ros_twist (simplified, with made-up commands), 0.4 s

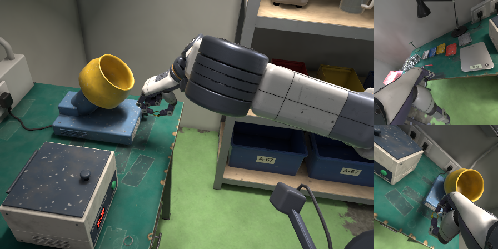R 371 -657 114, 0 -1 -100, 86 -51 0, 7, tips 18 31 106, 18 62 108, 7 44 64, -10 41 58, -21 41 52. L 499 -53 260, 0 0 -100, -100 0 0, 96, tips 15 12 123, 21 -106 124, 4 -106 125, -13 -107 122, -28 -104 102. Base. Camera 583 -16 672, -33 -68 -66, -92 38 6

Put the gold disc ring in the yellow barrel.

right_twist: {linear: {x: 0.014, y: -0.112, z: 0.169}, angular: {x: 0.00, y: 0.00, z: 0.00}}
right_gripper: {position: 0.000}
right_thumb: {thumb_x: 0.000, thumb_y: 0.000, thumb_z: 0.000}
right_index: {index_x: 0.000, index_y: 0.000, index_z: 0.000}
right_middle: {middle_x: 0.000, middle_y: 0.000, middle_z: 0.000}
right_ring: {ring_x: 0.000, ring_y: 0.000, ring_z: 0.000}
right_little: {little_x: 0.000, little_y: 0.000, little_z: 0.000}
left_twist: {linear: {x: 0.000, y: 0.000, z: 0.000}, angular: {x: 0.00, y: 0.00, z: 0.00}}
left_gripper: {position: 0.096}
left_thumb: {thumb_x: 0.000, thumb_y: 0.000, thumb_z: 0.000}
left_index: {index_x: 0.000, index_y: 0.000, index_z: 0.000}
left_middle: {middle_x: 0.000, middle_y: 0.000, middle_z: 0.000}
left_ring: {ring_x: 0.000, ring_y: 0.000, ring_z: 0.000}
left_little: {little_x: 0.000, little_y: 0.000, little_z: 0.000}
cmd_vel: {linear: {x: 0.000, y: 0.000}, angular: {z: 0.000}}
